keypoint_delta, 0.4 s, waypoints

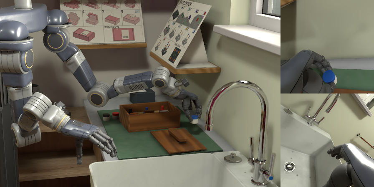R -132 566 1311, 34 94 -6, 93 -34 -14, 96, tips 15 -12 123, 21 106 124, 4 106 125, -13 107 122, -28 104 102. L 234 609 1835, 27 96 -12, -72 12 -68, 26, tips 15 -25 124, 24 -65 126, 6 -66 125, -10 -41 59, -21 -39 53. Base. Camera 1557, 0 27 96, 100 -1 0

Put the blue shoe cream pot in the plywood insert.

R500500500 L450479575513499517487503502t502486497i499508498m500506498r500499498l500499498 B500500500
